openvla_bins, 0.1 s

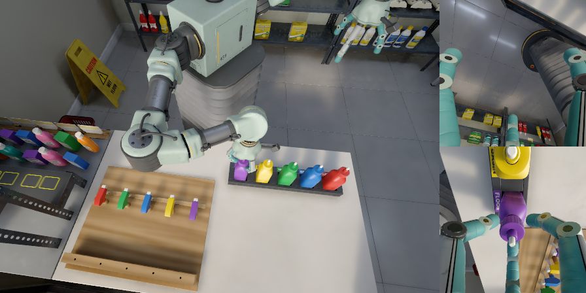R 88 51 782, 1 48 87, -60 70 -38, 43, tips 0 -30 146, 26 15 146, -25 14 146. L 430 -330 705, 1 48 88, -69 64 -34, 142, tips 0 82 147, 71 -41 147, -71 -41 147. Base. Camera 879, -1 -48 -88

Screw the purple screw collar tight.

128 128 128 126 108 91 78 128 128 128 128 128 128 128 128 128 128 128 128 128 128 128 255 128 128 128 128 128 128 128 128 128 128 128 128
